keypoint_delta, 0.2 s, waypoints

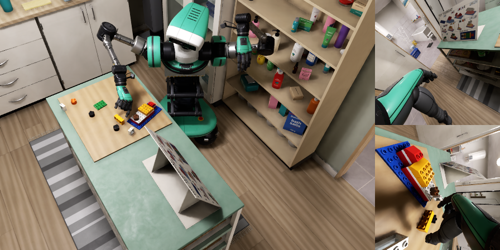R -341 1337 1179, -40 82 -42, 73 0 -68, 51, tips 15 1 125, 15 91 126, 6 43 74, -10 40 66, -21 39 59. L 290 1135 1360, 0 100 -1, -6 1 100, 96, tips 15 12 123, 21 -106 124, 4 -106 125, -13 -107 122, -28 -104 102. Base. Camera 1412, 1 78 63, 100 -1 0

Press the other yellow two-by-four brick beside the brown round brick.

R501506500495501503502501496t500498499i500505499m500500501r500500500l500500500 L500500500t500500500 B500500500
